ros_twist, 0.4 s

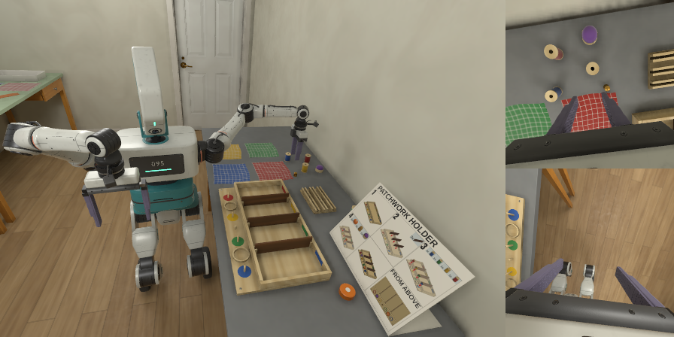R 430 -95 225, 0 0 -100, 0 -100 0, 128. L -68 727 91, 1 -1 -100, 100 -7 1, 58. Base. Camera 1092 82 803, -80 27 -53, 28 96 7

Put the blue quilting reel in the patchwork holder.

right_twist: {linear: {x: 0.000, y: 0.000, z: 0.000}, angular: {x: 0.00, y: 0.00, z: 0.00}}
right_gripper: {position: 0.128}
left_twist: {linear: {x: -0.194, y: 0.029, z: -0.012}, angular: {x: 0.01, y: 0.00, z: 0.00}}
left_gripper: {position: 0.062}
cmd_vel: {linear: {x: 0.000, y: 0.000}, angular: {z: 0.000}}
